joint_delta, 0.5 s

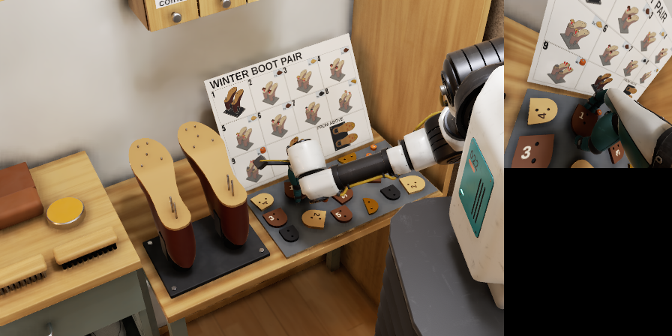R joints -18 34 84 -5 -72 104, 243 -557 779, 0 0 -100, -5 -100 0, 55, tips 15 12 124, 24 82 126, 6 82 125, -10 42 59, -22 41 53. Torso joints 459. Base. Camera 368 581 1912, -1 -73 -68, -100 6 -4

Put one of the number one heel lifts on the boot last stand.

R502518638516382464485t500506500i500497500m500498500r501500501l500500500 B500500500
